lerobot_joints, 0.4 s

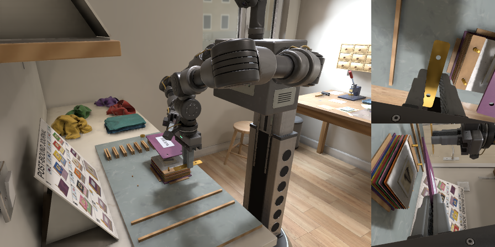R joints 33 56 -88 130 22 -10 116, 408 -104 948, 55 83 -13, -10 22 97, 3. L joints 99 18 -111 117 -70 0 7, 441 130 931, 0 0 -100, 0 -100 0, 21. Torso joints 763. Base. Camera 790 785 1371, -43 -83 -36, -88 47 -1
{"right_j1.pos": 33.1, "right_j2.pos": 56.3, "right_j3.pos": -88.1, "right_j4.pos": 130.0, "right_j5.pos": 21.6, "right_j6.pos": -9.7, "right_j7.pos": 116.0, "right_grip.pos": 3, "left_j1.pos": 99.4, "left_j2.pos": 18.2, "left_j3.pos": -111.2, "left_j4.pos": 116.6, "left_j5.pos": -69.7, "left_j6.pos": -0.1, "left_j7.pos": 6.9, "left_grip.pos": 19, "t1.pos": 762.6, "forward.pos": 0.0, "left.pos": 0.0, "turn_left.pos": 0.0}

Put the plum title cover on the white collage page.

{"right_j1.pos": 28.5, "right_j2.pos": 49.6, "right_j3.pos": -89.5, "right_j4.pos": 127.5, "right_j5.pos": 29.4, "right_j6.pos": -12.2, "right_j7.pos": 115.7, "right_grip.pos": 0, "left_j1.pos": 99.5, "left_j2.pos": 18.2, "left_j3.pos": -111.1, "left_j4.pos": 116.8, "left_j5.pos": -69.8, "left_j6.pos": 0.1, "left_j7.pos": 7.0, "left_grip.pos": 0, "t1.pos": 761.4, "forward.pos": 0.0, "left.pos": -0.1, "turn_left.pos": 0.0}
